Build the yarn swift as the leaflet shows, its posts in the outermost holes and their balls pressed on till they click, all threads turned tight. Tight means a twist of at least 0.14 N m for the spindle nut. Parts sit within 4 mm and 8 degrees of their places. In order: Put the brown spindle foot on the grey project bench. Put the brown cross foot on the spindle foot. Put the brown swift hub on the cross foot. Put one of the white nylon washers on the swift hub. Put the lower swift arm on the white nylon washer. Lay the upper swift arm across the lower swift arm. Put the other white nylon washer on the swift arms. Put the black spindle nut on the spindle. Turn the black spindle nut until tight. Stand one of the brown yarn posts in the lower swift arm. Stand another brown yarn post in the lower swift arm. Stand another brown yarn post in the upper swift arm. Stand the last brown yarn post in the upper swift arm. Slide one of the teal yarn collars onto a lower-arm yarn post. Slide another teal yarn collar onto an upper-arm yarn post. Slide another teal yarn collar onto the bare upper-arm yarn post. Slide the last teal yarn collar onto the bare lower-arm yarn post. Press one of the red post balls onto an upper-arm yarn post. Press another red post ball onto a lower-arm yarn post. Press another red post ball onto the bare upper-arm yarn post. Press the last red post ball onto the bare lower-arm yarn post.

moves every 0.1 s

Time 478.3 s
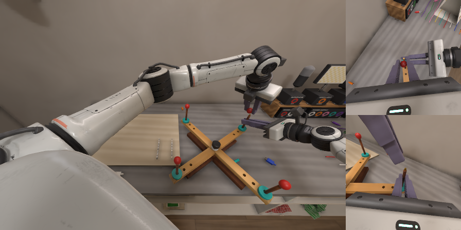C540 R593602362460546579590500545009e609555235 L591581356540587530559500420023e490536327 E536540

L501505501501500500500
L500504501
L500502500
L499502500
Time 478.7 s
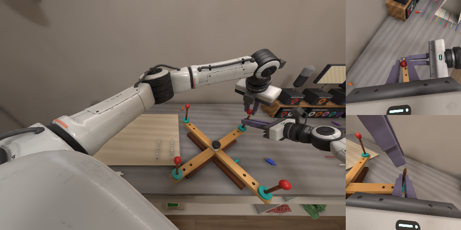C540 R593602362460546579590500545009e609555235 L591582356540586530559500420023e490537327 E536540

hold
hold
hold
L505501503
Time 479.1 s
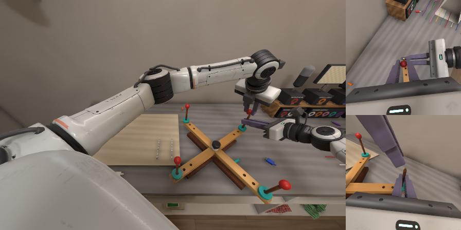C540 R593602362460546579590500545009e609555235 L591583357540586530559500420023e490537327 E536540

L509503506
L510504506
L510505506
L507506504
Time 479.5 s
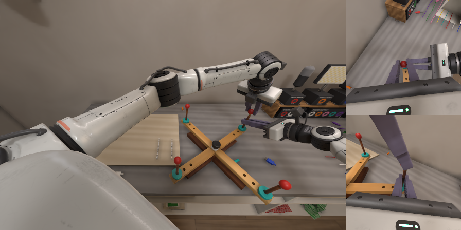C540 R593602362461546579590500545009e609555235 L595585359540587530559500420023e495537324 E536540

L504507502
L502507502
L501506500500500500513
L500504500
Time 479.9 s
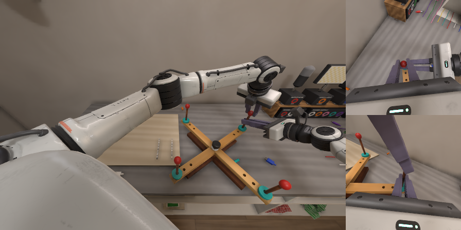C540 R593602362460546579590500545009e609555235 L596588360540586530559500420023e496538323 E536540

hold
hold
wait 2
L500499500
L500494500
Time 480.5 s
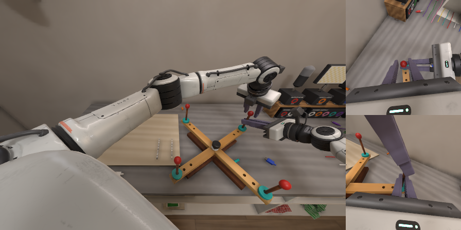C540 R593602362460546579590500545009e609555235 L596588360540586530559500420036e496539323 E536540

L500488499
L499486499
L499488500
L500493500
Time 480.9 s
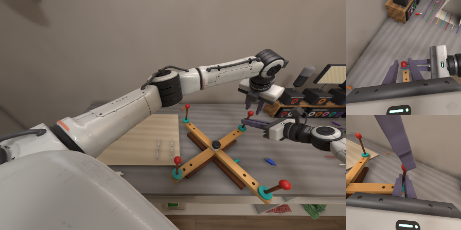C540 R593602362460546579590500545009e609555235 L596582359540586530559500420036e496536323 E536540

L500498500
hold
L500500500500500500464
L500500500
hold
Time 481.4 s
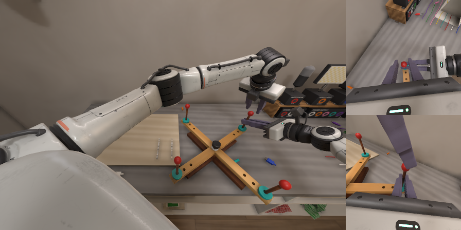C540 R593602362460546579590500545009e609555235 L596582359540586530559500420036e496536322 E536540

hold
hold
hold
L500501500
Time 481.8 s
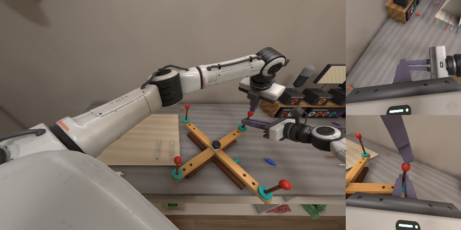C540 R593602362460546579590500545009e609555235 L596582359540586530559500420000e496536322 E536540

R500499500 L500502500
R500498500 L500504500
R500495500 L500506500
R500491500 L499508500
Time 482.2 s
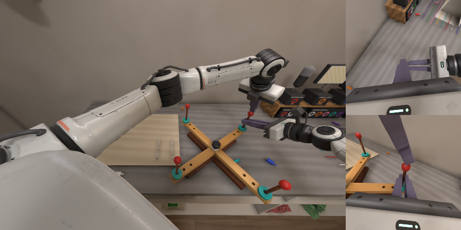C540 R593602361461547579590500544009e609555235 L596582359541586530559500419000e496536323 E536540

R500487501 L499510500
R499484501 L499513500
R499484502 L499514501
hold
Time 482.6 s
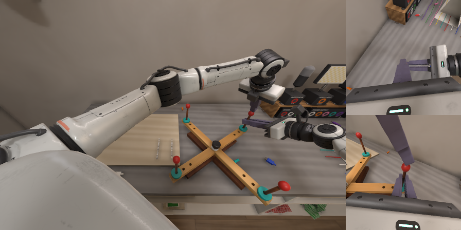C540 R593601361461549578590501544009e610553235 L596582359542586531559500419000e496537323 E536540

R498485502503500501500
hold
hold
hold
